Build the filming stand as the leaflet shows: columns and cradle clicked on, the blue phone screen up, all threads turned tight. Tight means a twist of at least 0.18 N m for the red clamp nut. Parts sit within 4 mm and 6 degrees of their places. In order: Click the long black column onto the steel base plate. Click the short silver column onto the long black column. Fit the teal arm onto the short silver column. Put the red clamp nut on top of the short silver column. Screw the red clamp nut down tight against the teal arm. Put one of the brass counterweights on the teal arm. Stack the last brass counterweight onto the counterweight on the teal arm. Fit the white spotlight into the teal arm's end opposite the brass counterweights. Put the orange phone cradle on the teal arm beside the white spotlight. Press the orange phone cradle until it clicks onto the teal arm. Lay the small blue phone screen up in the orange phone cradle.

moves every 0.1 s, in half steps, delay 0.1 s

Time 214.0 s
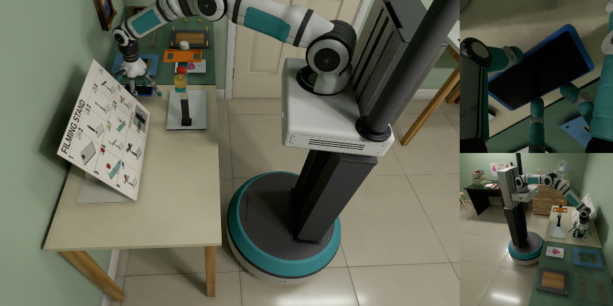C552 R411705501493600502500498600060t500463647i597469642m522532646r478532646l404469642e497589465

R513402521514500531500i496501502l504502502
R515406519516500533500
R515404517518498533500i497501501r505486495l503501501
R517402515518498533500i497501501m495486495l503501501
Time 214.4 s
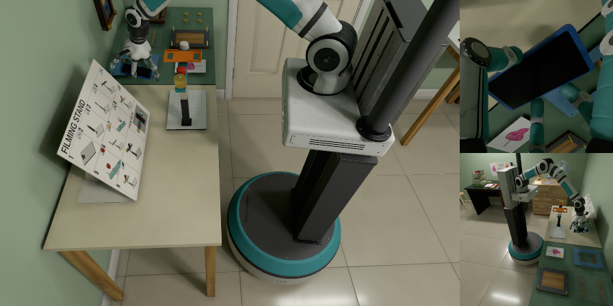C552 R413684506470594514501486599060t500463647i592470644m522532646r478532646l409471644e507564462

R519398513516500529500
R523394511509500517500i498501501r505486495
R527392508505498508500
R530392504
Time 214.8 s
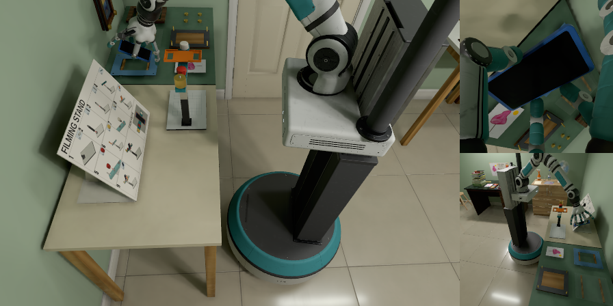C552 R417662508456587521503478598060t500463647i590471645m521531646r478531646l411471645e520548458

R538394495502500498500
R551402485500500496500m496486496r504485495
R562414474499500492500
R574432463495500482500
